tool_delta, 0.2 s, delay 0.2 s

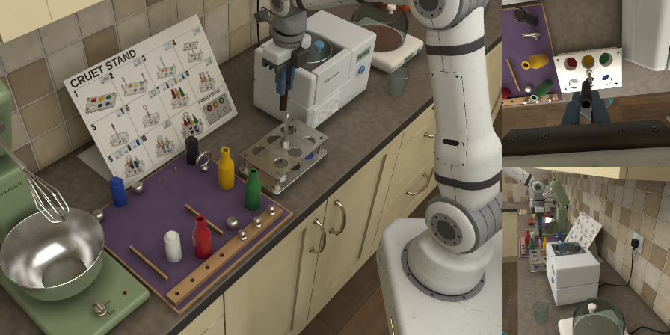R 87 759 1030, 0 100 -1, 70 0 72, 17. Base. Camera 1011, 1 70 71, 100 -1 0

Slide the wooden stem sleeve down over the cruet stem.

R493509502500499497495
